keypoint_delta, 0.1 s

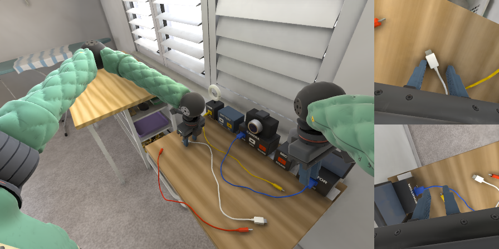R 264 441 279, 10 98 -18, -87 0 -49, 25. L -52 560 567, -14 98 15, 75 0 66, 40. Camera 575, -7 64 77, 99 12 0

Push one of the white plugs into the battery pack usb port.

R500500500 L505500514497500501500500498
